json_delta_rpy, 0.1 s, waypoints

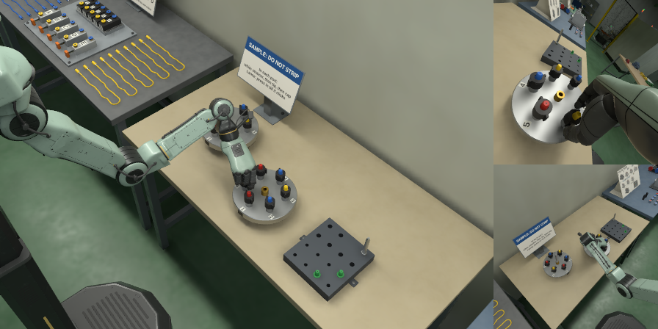R 626 -192 977, 2 0 -100, -24 -97 0, 30, tips 20 22 148, 19 90 149, 8 53 84, -13 49 77. Base. Camera -74 -1051 2328, 42 51 -75, 77 -64 0

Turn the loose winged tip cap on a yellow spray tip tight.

{"arm": {"position": {"x": 0.6, "y": -1.8, "z": 15.5}, "rotation": {"roll": 0.1, "pitch": 0.3, "yaw": -0.7}, "grip": 0.27, "thumb": {"thumb_x": 2.3, "thumb_y": 0.0, "thumb_z": 0.5}, "index": {"index_x": -0.1, "index_y": -0.5, "index_z": 0.0}, "middle": {"middle_x": 0.0, "middle_y": 0.0, "middle_z": 4.4}, "ring": {"ring_x": 0.0, "ring_y": 0.0, "ring_z": 1.8}}, "base": {"forward": 0.1, "left": 0.0, "turn_left": 0.0}}
